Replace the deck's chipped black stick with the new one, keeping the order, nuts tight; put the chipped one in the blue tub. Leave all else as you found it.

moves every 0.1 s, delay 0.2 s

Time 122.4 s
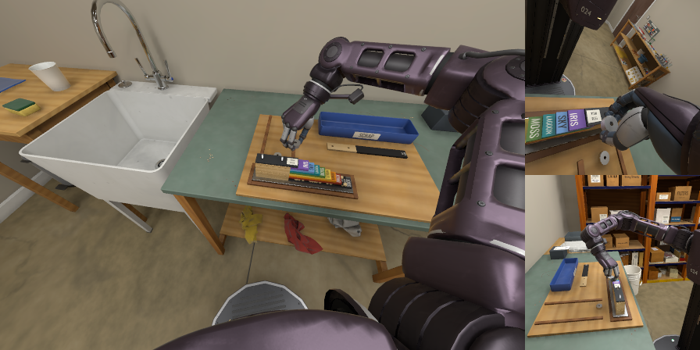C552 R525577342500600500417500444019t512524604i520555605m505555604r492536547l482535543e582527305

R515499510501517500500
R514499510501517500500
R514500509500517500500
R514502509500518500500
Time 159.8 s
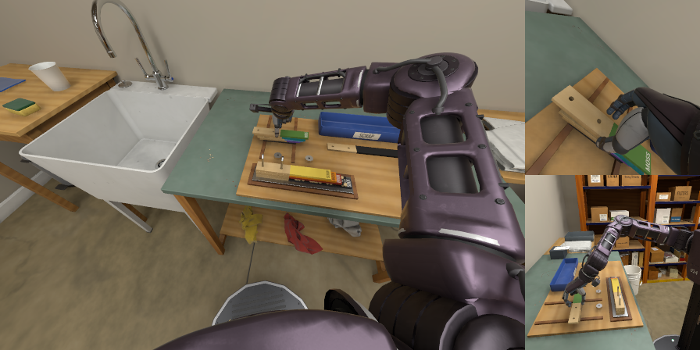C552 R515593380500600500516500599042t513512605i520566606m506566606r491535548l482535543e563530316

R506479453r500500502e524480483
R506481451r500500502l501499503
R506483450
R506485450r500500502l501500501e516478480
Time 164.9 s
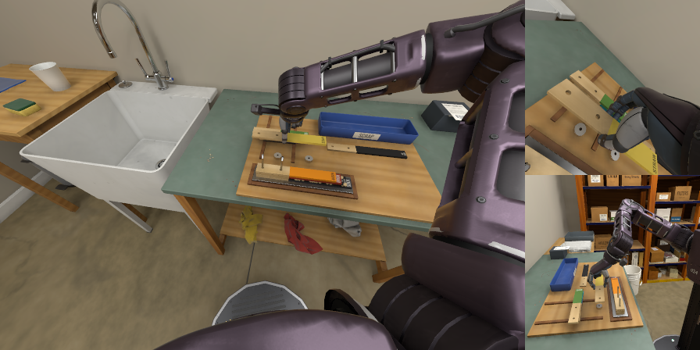C552 R518582358501600499518501598029t513518604i520559606m505560605r492535547l482534543e571514306

R494520536
R496523521
R498519508
R499512502
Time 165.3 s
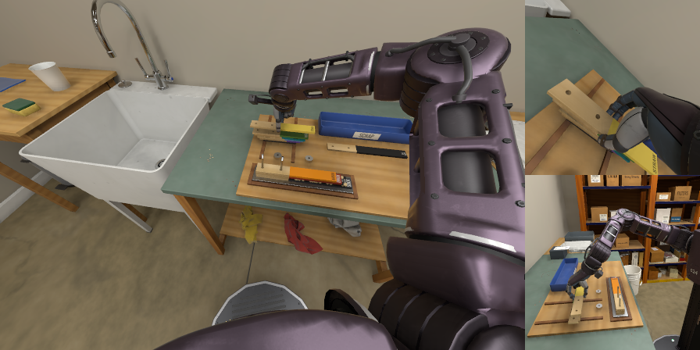C552 R516589378501600498518502598029t513518604i520559606m505560605r492535547l482534543e562525314

R499505499
R499502499501500500500
hold
hold
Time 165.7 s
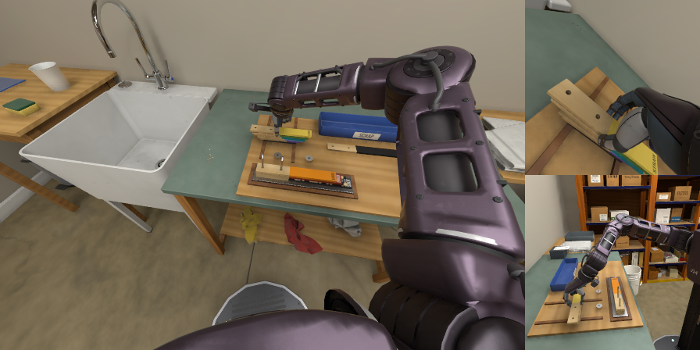C552 R515595380501600499518501598029t513518604i520559606m505560605r492535547l482534543e561529316

Rt502513497i499493498m500494498r500501500
Rt501504499i500498499m500498499
Rt500499500i500501500m500501500r500499500
R500497498t500497500i500503500m500503500r500499500
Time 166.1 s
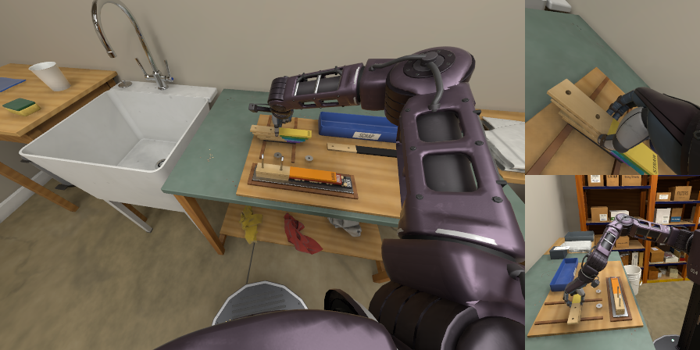C552 R515595380501600499518500598030t513517604i520559605m506560605r492536547l482535543e561529316

R500485496t500496500i500505500m500505500
R500474492t500493500i500509500m500508500r500500502l500500501
R503473477t500495500i500506500m500506500r500499505l500499504e514480489
R506478460t500498500r500499504e523478484
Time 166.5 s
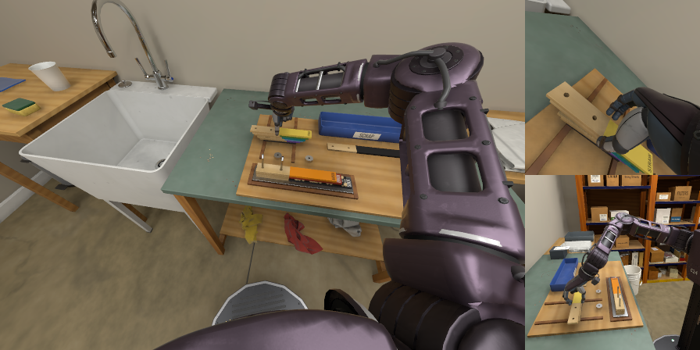C552 R515591379501600499518500598038t513514604i521564605m506564605r492535547l482535543e561528315

R509482451l500499502e527481481
R509484449r500500502l500500501e527484480
R508485449i499500500l500500501e526487480
R508488449499499500500r500500503l501499503e524490481
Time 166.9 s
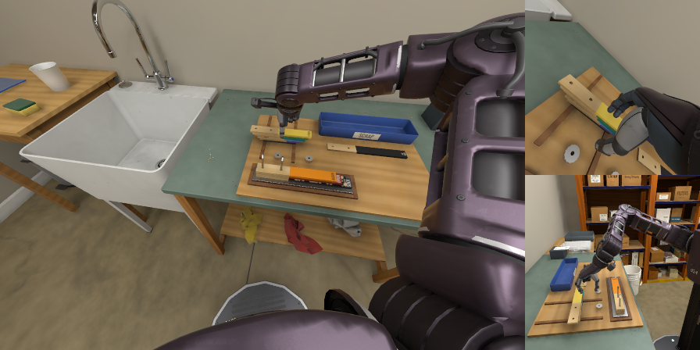C552 R518582363501600500518500598046t513510604i521568606m506568605r492534552l482533547e570519309

R508494448e522491481
R508502451500500500500e514488483
R505518464e505496494
R502532481499500500500e500509506
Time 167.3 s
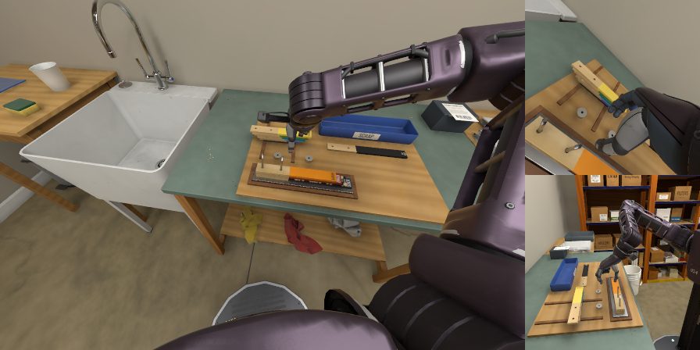C552 R522578342500600500517500599046t513510604i520568605m506568605r492534555l482532549e580514301

R500537493e497517512
R500534498e494518513
R499525499
R499515499
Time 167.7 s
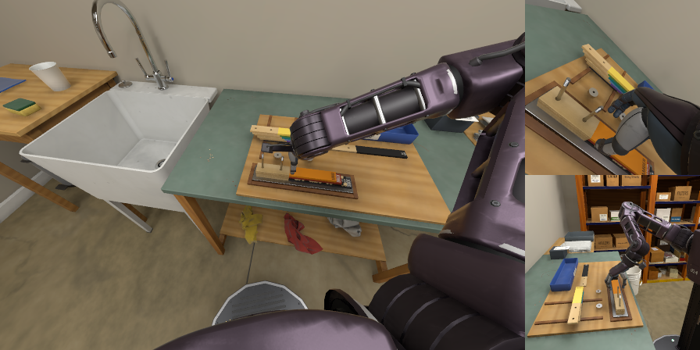C552 R523593335500600500517500599046t513510604i520568605m506568605r492534555l482532550e580518303

R499506499
R500502499
hold
hold
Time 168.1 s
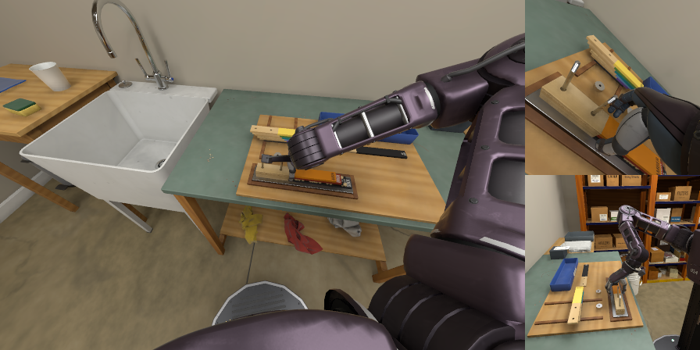C552 R523597335500600500517500599046t513510604i520568605m506568605r492534555l482532550e579521305

Rt500506500i500494500m500494500
Rt500512500i500488500m500488500
Rt500512500i500488500m500488500
Rt500505500i500488500m500488500
Rt500504499i500498499m499499499
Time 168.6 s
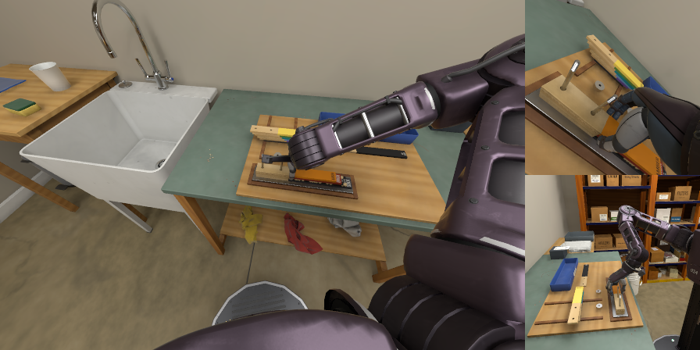C552 R524597335500600500517500599031t513517605i520560606m506560606r492534555l482532550e579521305

Rt501512497i499497498m499497497r499500498l500501498
Rt501520495i499496498m499496497l500500498
Rt501517496i499494498r500500497
Rt501517496i499490498m500491497l501500498
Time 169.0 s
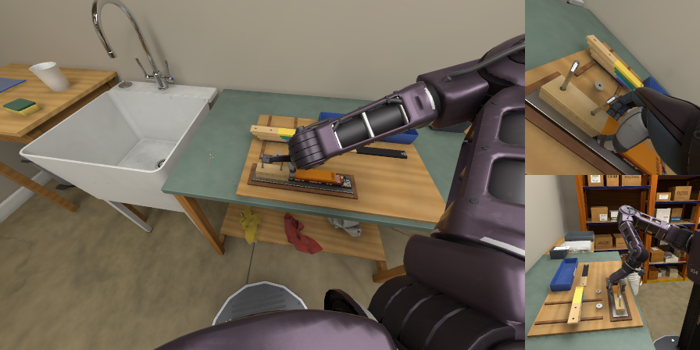C552 R524597335500600500517500599030t513517605i520560605m505560605r492534554l482533549e579521305

Rr500500498
Rr500500498l501501498
R499496499
R499494499r500500498l500500498
R499495499
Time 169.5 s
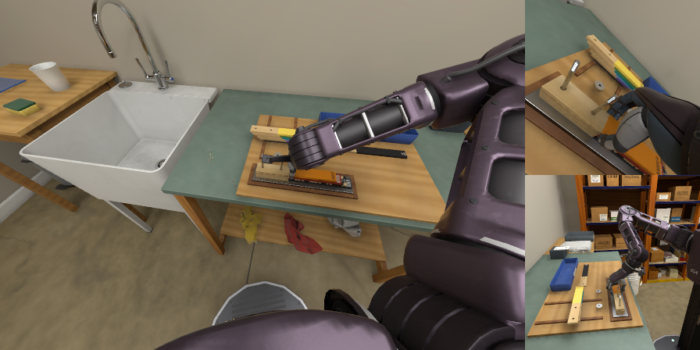C552 R524597335500600500517500599029t513518604i520559605m505560605r492534551l483533546e579521305

Rr500500498l500500498
hold
hold
R499493499
R499487499499500500500r500501499l500501500
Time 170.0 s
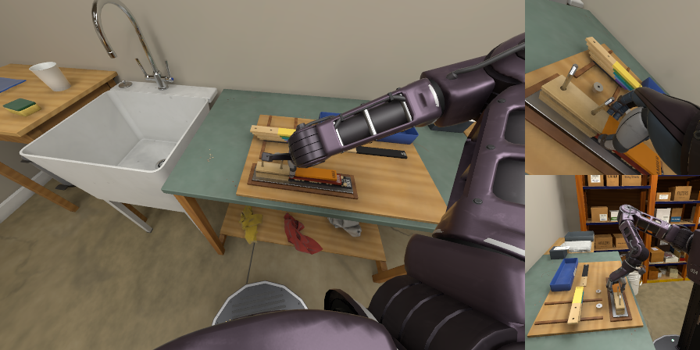C552 R524596335500600500517500599029t513518604i520559605m505560605r492534548l482533544e580520304

R499482499
R499480500
R499479500e503487491
R499479499e502487490
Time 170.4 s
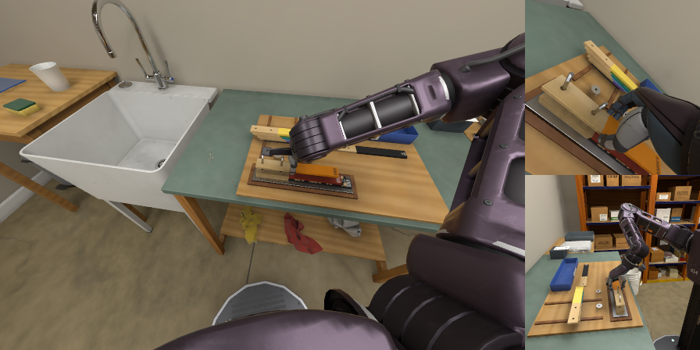C552 R523590335500600499517501599029t513518604i520559605m505560605r492535548l482534543e581517302

R499480499r499501499l500501499e503489491
R499482499
R499489500
R499496500
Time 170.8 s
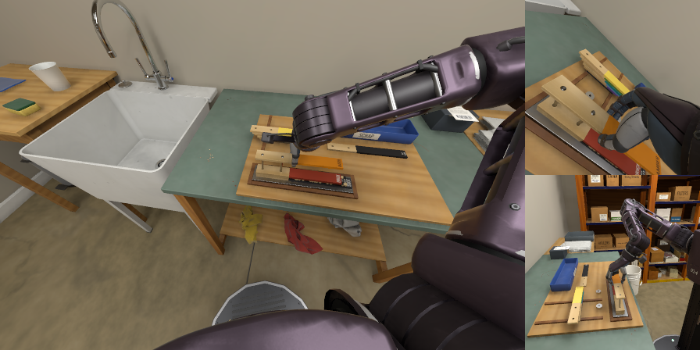C552 R523582335500600499517501599029t513518604i520559605m505560605r492535547l482535543e582513299

hold
hold
R496499514
R493498531
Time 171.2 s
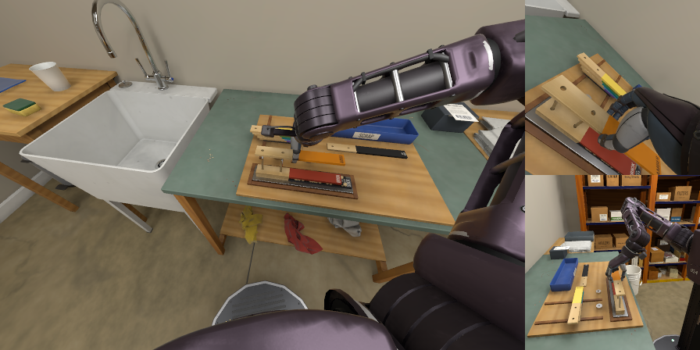C552 R523580335500600499517501599029t513518604i520559605m505560605r491535547l482535542e582512298

R491500544
R490504550e480506516
R490508553e476507518
R490510553e477517521
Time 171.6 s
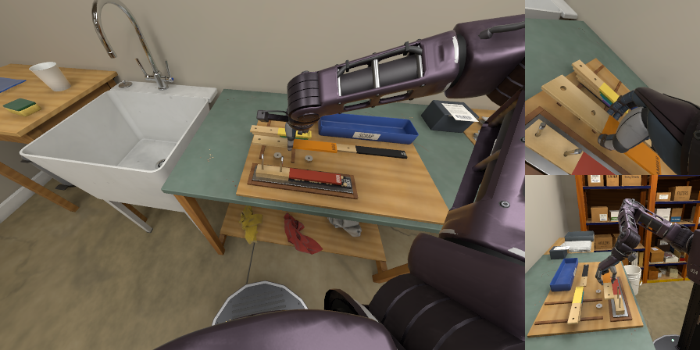C552 R521580349500600498517502599029t513518604i520559605m505560605r491535547l482535542e578513302

R490511552e479525522
R491513550
R493518537
R495522522
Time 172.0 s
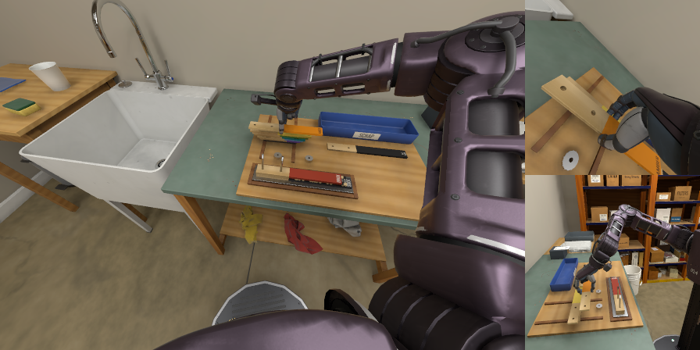C552 R517584371500600498517502599029t513518604i520559605m505560605r491535547l482535542e568519310

R497518509
R499512502
hold
R500501499
